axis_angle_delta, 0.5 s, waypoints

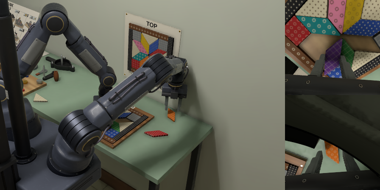R 632 -213 45, 0 0 -100, 52 -86 0, 46. L 362 -48 39, 0 1 -100, 70 -71 -1, 34. Camera -583 -903 991, 69 49 -54, 61 -79 5

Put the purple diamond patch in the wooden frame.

right position: 0.0 0.2 0.0; rotation: 0.28 -0.09 -0.96 0.5
left position: 0.2 0.2 0.0; gripper: 3.0
